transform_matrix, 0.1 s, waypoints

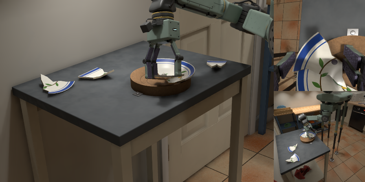R 564 43 61, -15 41 -90, 91 -29 -29, 85. Base. Camera 190 1085 496, 37 -84 -40, -92 -39 -5
matrix: 0.376 0.914 -0.151 0.564 0.864 -0.287 0.414 0.043 0.335 -0.286 -0.898 0.061; gripper: 0.085
base: 0.000 0.000 0.000

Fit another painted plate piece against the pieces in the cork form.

matrix: 0.385 0.910 -0.152 0.564 0.864 -0.297 0.407 0.043 0.325 -0.288 -0.901 0.059; gripper: 0.081
